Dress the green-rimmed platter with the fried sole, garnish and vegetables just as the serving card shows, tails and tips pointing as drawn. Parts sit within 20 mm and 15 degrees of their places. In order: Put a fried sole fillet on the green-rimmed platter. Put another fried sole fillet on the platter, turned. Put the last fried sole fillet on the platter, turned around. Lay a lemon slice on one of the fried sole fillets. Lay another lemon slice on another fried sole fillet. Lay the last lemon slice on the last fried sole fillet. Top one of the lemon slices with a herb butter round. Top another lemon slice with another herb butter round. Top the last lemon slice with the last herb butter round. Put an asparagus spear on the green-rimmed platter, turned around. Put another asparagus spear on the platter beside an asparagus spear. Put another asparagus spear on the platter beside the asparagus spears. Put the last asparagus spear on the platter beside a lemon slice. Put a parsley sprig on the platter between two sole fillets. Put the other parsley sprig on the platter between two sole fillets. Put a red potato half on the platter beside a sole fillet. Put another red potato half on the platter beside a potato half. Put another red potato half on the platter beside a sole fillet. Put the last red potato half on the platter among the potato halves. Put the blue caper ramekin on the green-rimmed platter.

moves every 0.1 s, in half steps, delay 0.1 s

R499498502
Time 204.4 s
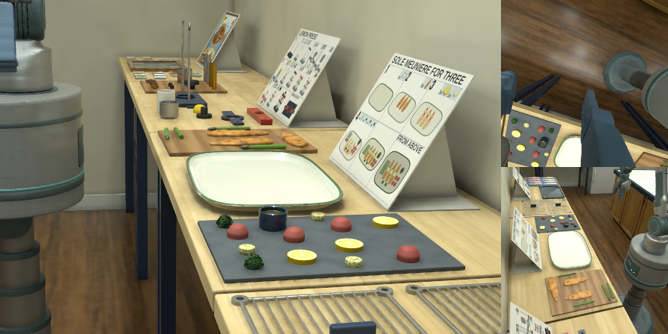C514 R402537552499600500471500596090e381430635

R504500516
R512506537
R522510565500502500500
R531516591
R539520609500502500500
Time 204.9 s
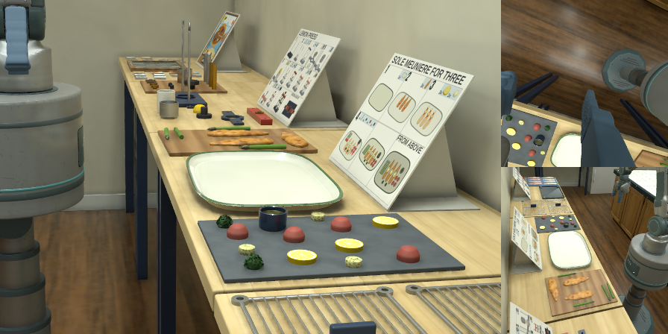C514 R408541568499600500472500596090e382426643

R543522617
R544522619501502498500
R542522619
R542522619502502499500
R544522619502504499500
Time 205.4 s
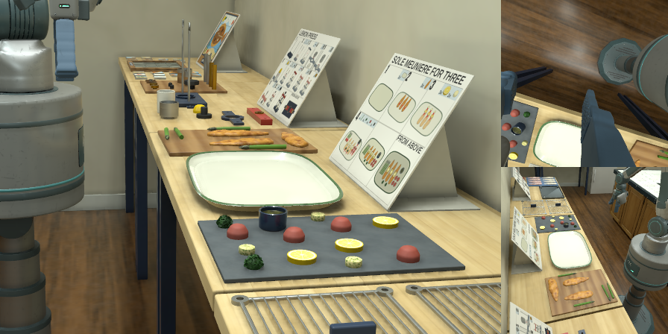C514 R419546597499600499473501596090e382421660

R544524621
R543524622502502499500
R541522620
R542522619503502497500
R544524620503504497500
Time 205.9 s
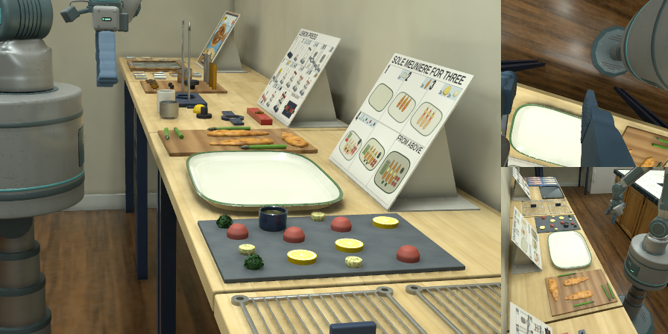C514 R433554632499600499476501597090e382419670

R544524622
R543522621
R543522621505502497500
R542524621
R544524620504502499500
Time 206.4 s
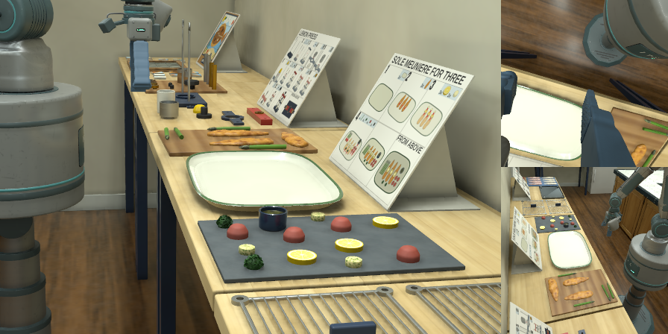C514 R443560661499600499478501598090e388420676

R545522620502504499500
R544522622
R545524622505502497500
R545524620
R544522619504502499500
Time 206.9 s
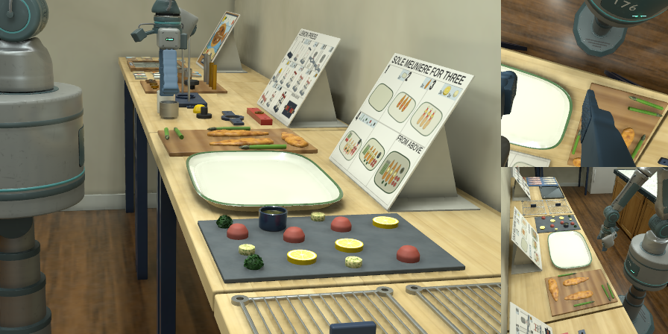C514 R456567693500600498480502598090e403424686

R543522618
R539522609504502499500
R535518594504502499500
R529514576
R523510560502502498500
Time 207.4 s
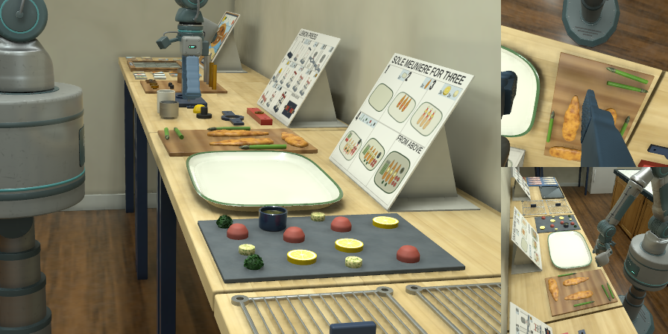C514 R466573720499600499482501598090e415431700

R513506537
R505502515
hold
hold
hold
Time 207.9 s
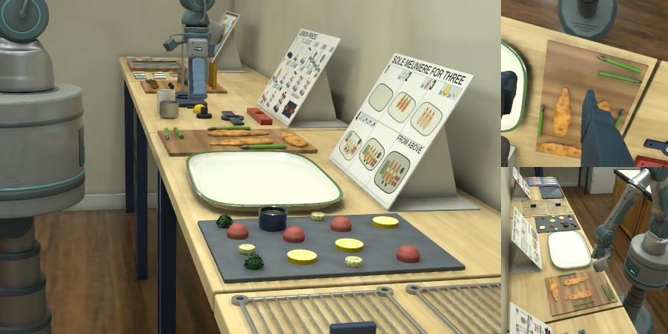C514 R468574725500600499483501599090e416433702

hold
R498496498
hold
R496496497
hold
hold
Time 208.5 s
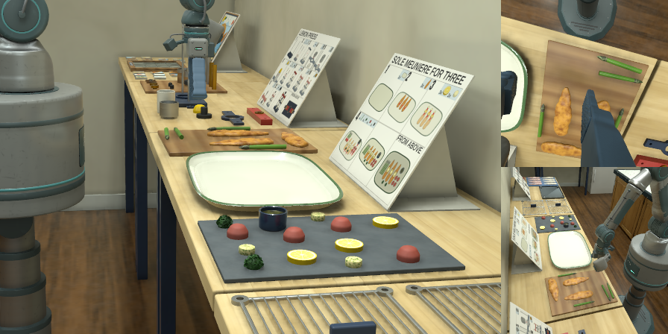C514 R467574725500600500483500599090e416432702

R502498502500500500474
R513506518502500500500
R524516539504498501500
R539528561504498501500
R549534576506498501500
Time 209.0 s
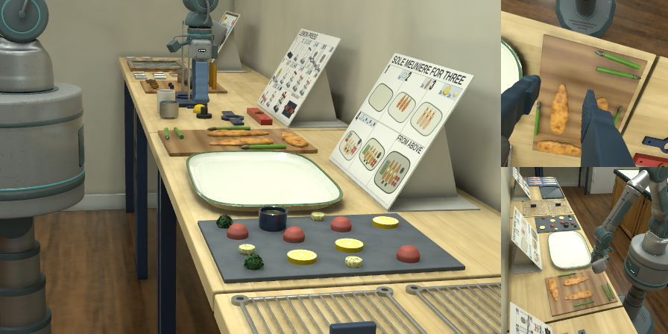C514 R471576730499600501482499598064e422437707

R554538585506498501500
R554540581506498499500
R548544576508498499500
R541546565508498499500
R529546543
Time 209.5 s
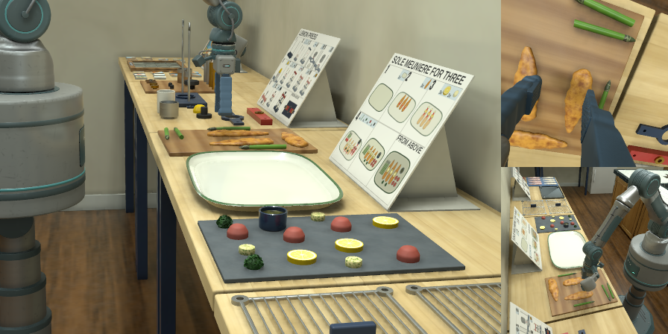C514 R486588752498600506480494598064e434452719

R516540523
R505522508
R500506502
hold
hold
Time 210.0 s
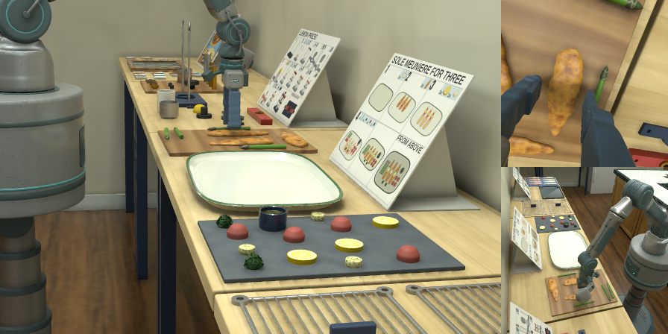C514 R489596757498600507480493598064e438457722

R500498496
R500500494500498500500
R500504492500496500500
R500506492
R500508494
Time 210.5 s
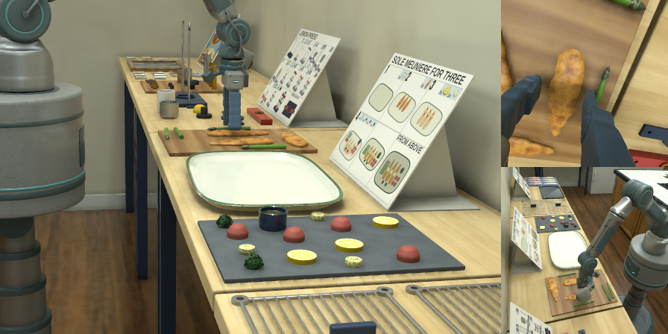C514 R489597756498600507478493597064e438458722

R500508496
R498508498
R498508498
R498510498
R498510498
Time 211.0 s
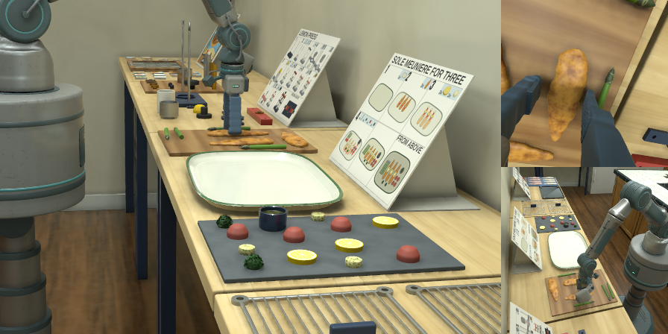C514 R489600756498600507478493597064e440460722

R498508498
R498508500
R500508500
R498498498
hold
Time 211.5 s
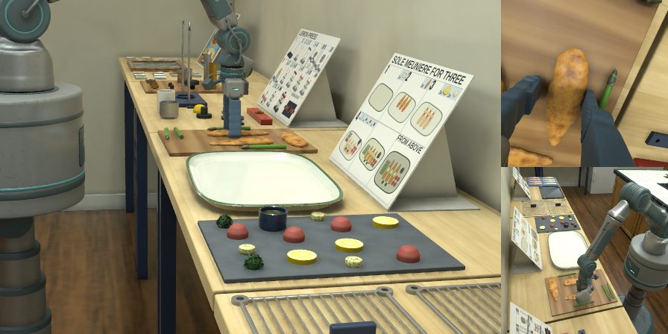C514 R489601756498600507478493597064e440461722

hold
hold
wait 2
R500498500500500500480
hold
hold
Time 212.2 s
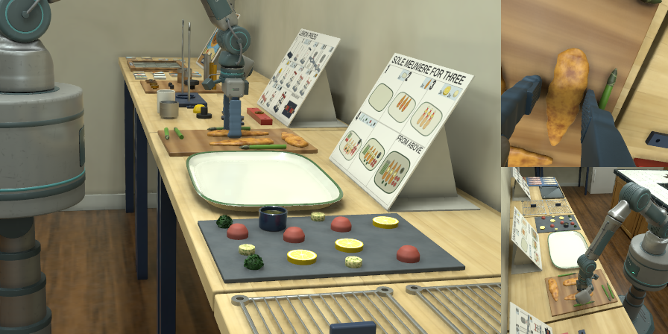C514 R489601756498600507478493597053e440461722

R498498498
hold
hold
R499476490
R500456476502500500490
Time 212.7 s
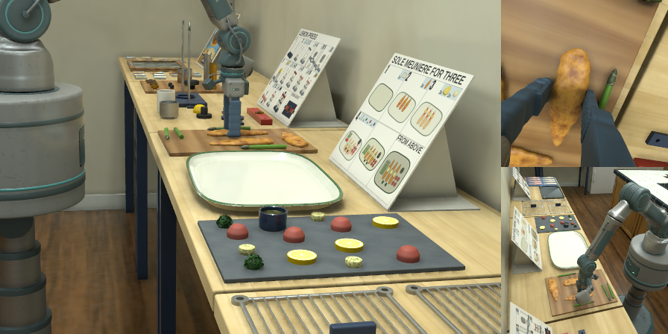C514 R489600755498600507478493597050e440460722

R506452442
R509464406
R514476383
R514486372498502500500
R515494370
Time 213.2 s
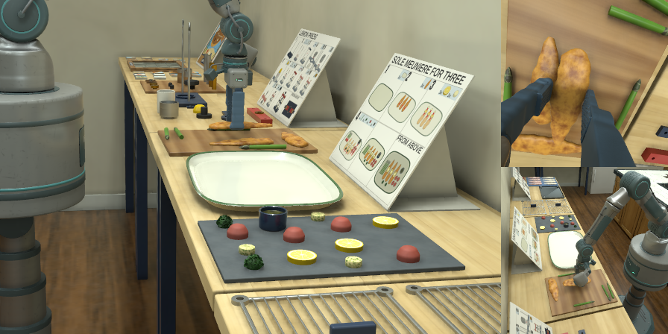C514 R492592731498600509479491597049e439451706

R514498370498502500500
R514498370
R513496370498502500500
R513498370
R514498370
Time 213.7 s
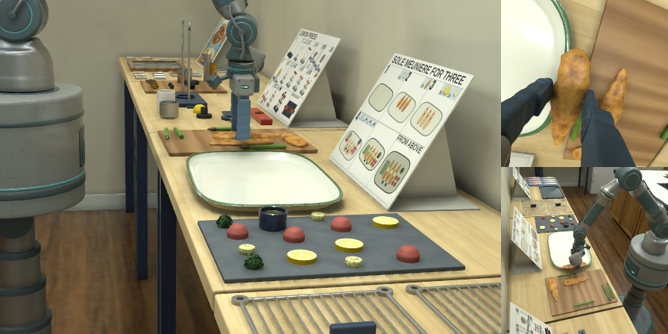C514 R496591696498600509480491598049e442449686

R514498372496502500500
R514498372
R516500372498502500500
R515502372
R513508380498502500500
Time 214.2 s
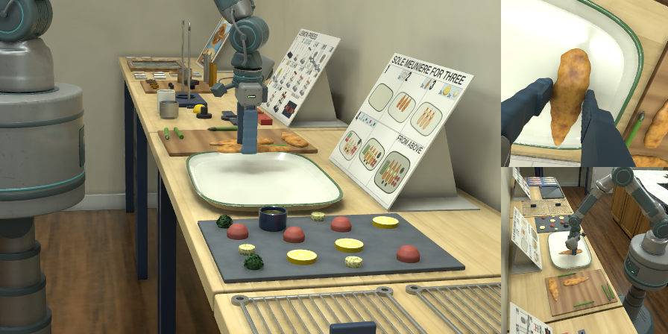C514 R501592657498600509482491598049e444453666

R512516394
R510528418
R506538444
R502538472
R500530492498502498500
